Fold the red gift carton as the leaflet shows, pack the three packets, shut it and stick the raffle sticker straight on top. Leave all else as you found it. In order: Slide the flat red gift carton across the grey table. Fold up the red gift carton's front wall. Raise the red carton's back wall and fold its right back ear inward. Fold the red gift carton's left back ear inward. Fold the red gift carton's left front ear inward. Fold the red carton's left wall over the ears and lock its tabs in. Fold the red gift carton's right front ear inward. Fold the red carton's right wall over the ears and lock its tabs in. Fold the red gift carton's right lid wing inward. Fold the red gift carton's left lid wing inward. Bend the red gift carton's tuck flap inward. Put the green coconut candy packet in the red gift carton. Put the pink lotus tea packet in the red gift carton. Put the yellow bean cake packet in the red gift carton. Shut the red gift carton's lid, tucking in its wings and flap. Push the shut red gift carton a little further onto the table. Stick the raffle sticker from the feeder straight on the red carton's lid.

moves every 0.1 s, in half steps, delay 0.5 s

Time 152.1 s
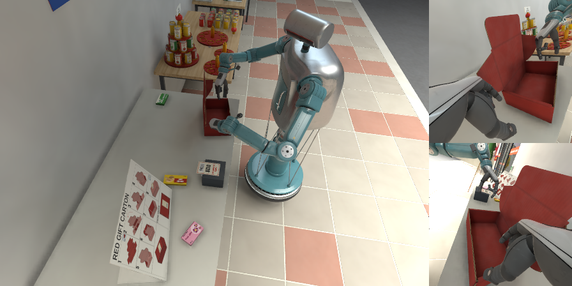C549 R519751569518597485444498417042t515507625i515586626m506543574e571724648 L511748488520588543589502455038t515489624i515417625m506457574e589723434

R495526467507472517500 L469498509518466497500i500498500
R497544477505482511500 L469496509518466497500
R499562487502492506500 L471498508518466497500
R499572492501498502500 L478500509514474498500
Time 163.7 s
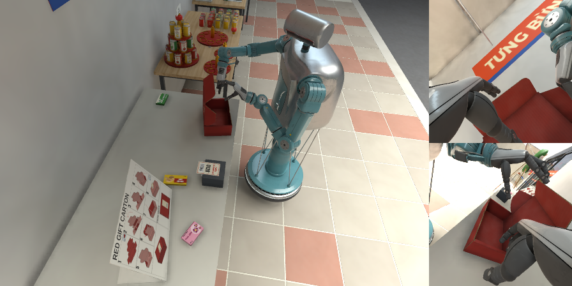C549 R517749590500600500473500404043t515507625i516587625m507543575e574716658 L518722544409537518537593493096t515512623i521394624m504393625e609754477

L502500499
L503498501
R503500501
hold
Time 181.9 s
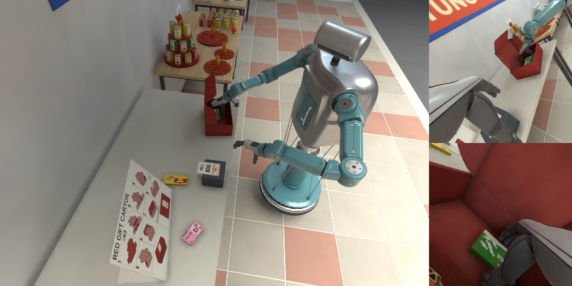C549 R508778558488599499401488493073t515501624i521589625m504589625e596733606 L545741444480597516574526437096t515513623i521394624m504393625e635694387

R500466500t500503500
R498436501
R498418501
R501410502500498500500t500501500
R506414500501496497500
R517428499501488497500t501500500e487472525
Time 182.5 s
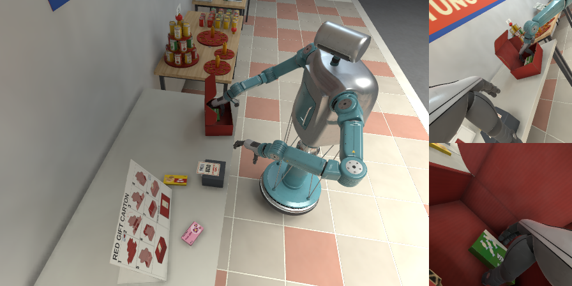C549 R509777558488599499401488493072t515503625i521589625m504589625e596732606 L545741444480597516574526437096t515513623i521394624m504393625e635694387

R529448501501476497500t500499500
R540468503501468497500i500501500m500501500
R544476501501464497500
R548480500503462497500t500499500
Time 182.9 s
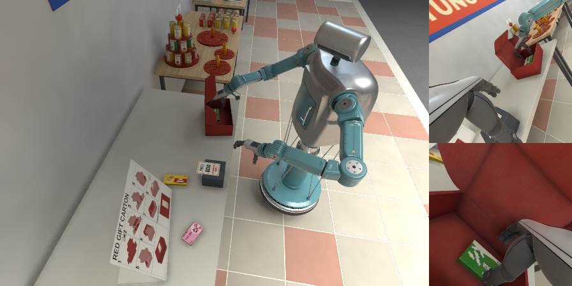C549 R509758558488599499401488492070t515504625i521589625m504589625e592728609 L545741444480597516574526437096t515513623i521394624m504393625e635694387

R548482500503460497500i500501500m500501500
R548482502503460497500t500499500i500501500m500501500
R548482502501460497500i500501500
R550480501501460497500t500499500i500501500m500501500
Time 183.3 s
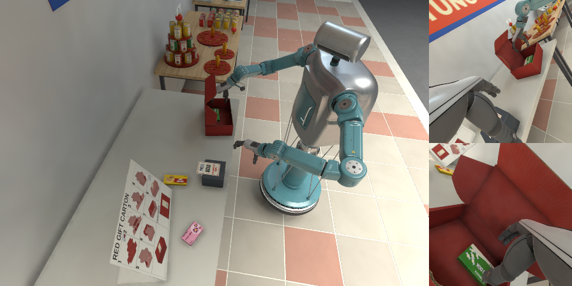C549 R515750558489599498404489475071t515504625i521589625m504590625e594723617 L545741444480597516574526437096t515513623i521394624m504393625e635694387

R549480499503460497500t500499500i500501500m500501500
R548480500503460497500t500498500i500502500m500502500
R546482502503460497500i500501500
R548482502503462497500i500501500
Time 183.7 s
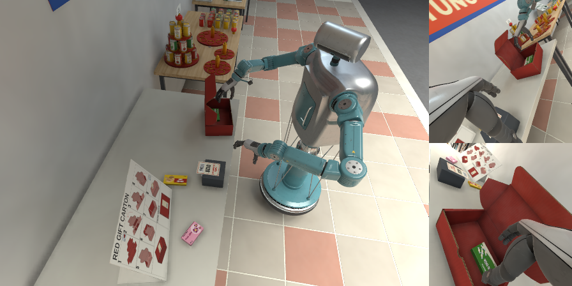C549 R526746558492600498415492449072t515503625i521591625m504591625e597720625 L545741444480597516574526437096t515513623i521394624m504393625e635694387

R548482502502462495500
R548480500502460495500t500499500i500501500m500501500
R548480500503460497500
R548480500503460497500t500499500i500502500m500501500
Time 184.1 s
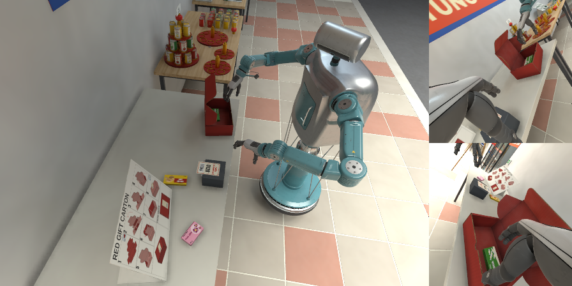C549 R537742558494600498436494424076t515501625i521592626m504592625e600715630 L545741444480597516574526437096t515513623i521394624m504393625e635694387

R550482501503460497500i500501500m500501500
R548482500501462497500t500499500i500501500m500501500
R544484501501464497500
R533488501501474497500
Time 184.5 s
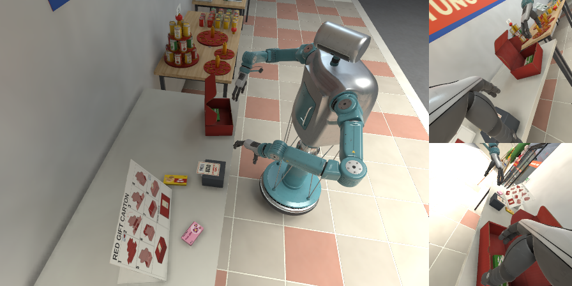C549 R547738558497600498460498409077t515500625i521593626m504593625e601712633 L545741444480597516574526437096t515513623i521394624m504393625e635694387

R515494500501488497500
hold
hold
R500500500
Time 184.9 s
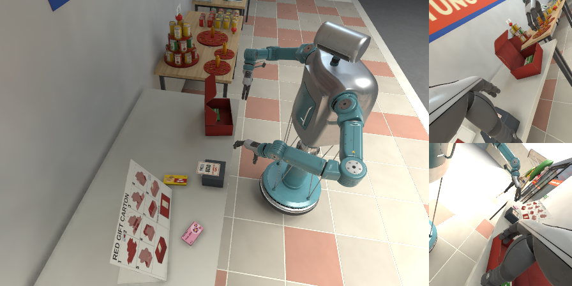C549 R556734558499600499483499401079t515500625i521594626m504594625e601710635 L545741444480597516574526437096t515513623i521394624m504393625e635694387

hold
B503503500
B507510501
B511517501
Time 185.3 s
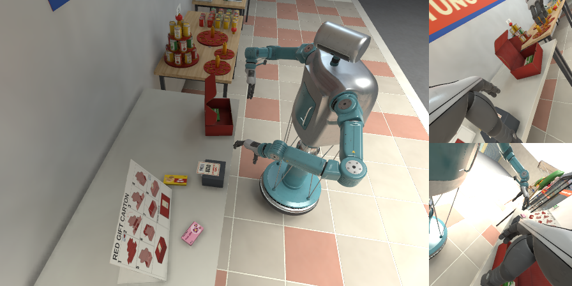C549 R559733559500600500492500400080t515499625i521594626m504594625e600710635 L545741444480597516574526437096t515513623i521394624m504393625e635694387

B515524502
B519531502
B523537502
B527542503
B530546504
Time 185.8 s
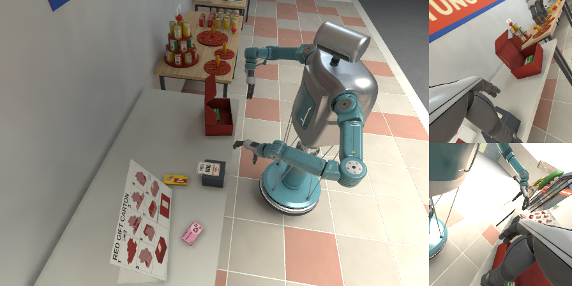C549 R558733556500600500492500400080t515499625i521594626m504594625e598710631 L544741442480597516574526437096t515513623i521394624m504393625e633694383

B532550504
B534554503
B536557503
B537559504
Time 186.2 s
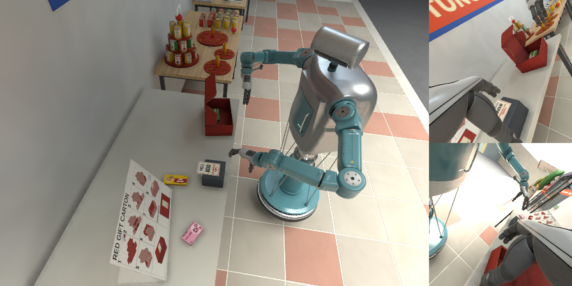C549 R548733538500600500492500400080t515499625i521594626m504594625e588710614 L535741423480597516574526438096t515513623i521394624m504393625e625694367

B537559505
B537559504
B537558504
B536557504
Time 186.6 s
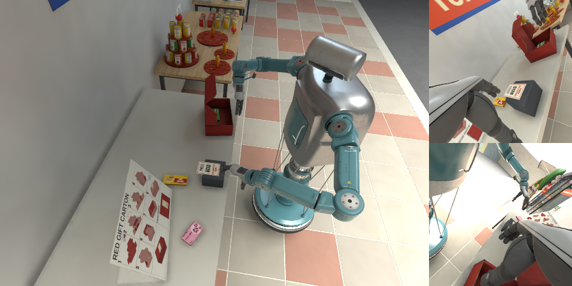C549 R535733512500600500493500400080t515499625i521594626m504594625e575710589 L523741397480597516575526439096t515513623i521394624m504393625e614694342

B535555504
B533551503
B530547503
B526542503
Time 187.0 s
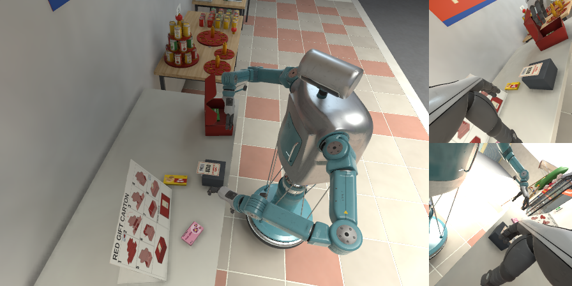C549 R521733483500600500495500400080t515499625i521594626m504594625e559710560 L511741368480597516576526440096t515513623i521394624m504393625e602694314

B523537503
B520531502
B516525502
B512518501
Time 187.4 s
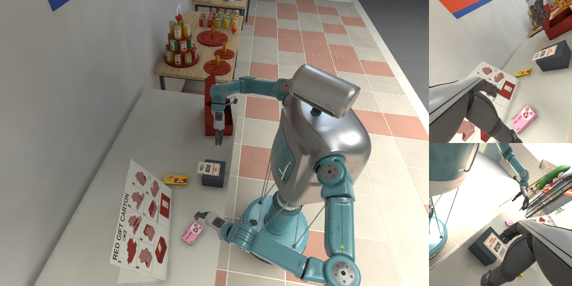C549 R510733460500600500496500400080t515499625i521594626m504594625e546710535 L501741345479597516576526441096t515513623i521394624m504393625e591694290

B507511501
hold
hold
hold
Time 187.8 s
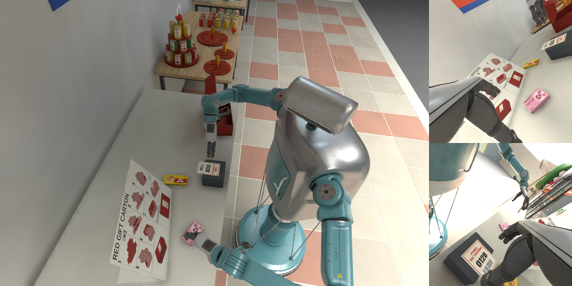C549 R502733443500600500497500400080t515499625i521594626m504594625e538710520 L493741328479597516577526441096t515513623i521394624m504393625e585694275

hold
hold
hold
hold
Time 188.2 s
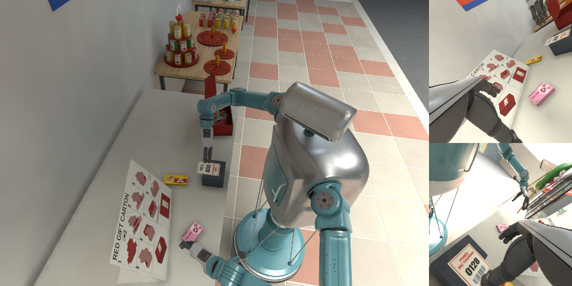C549 R500733438500600500497500400080t515499625i521594626m504594625e537710517 L492741324479597515577526441096t515513623i521394624m504393625e584694271

L488522540495498493500t500497501i500503501m500503500
L477544579490498487500t500491502m500502500
L469554602489498485500t501482504i500508503m500505501
L469554602489496485500t500494501i500503501m500504500
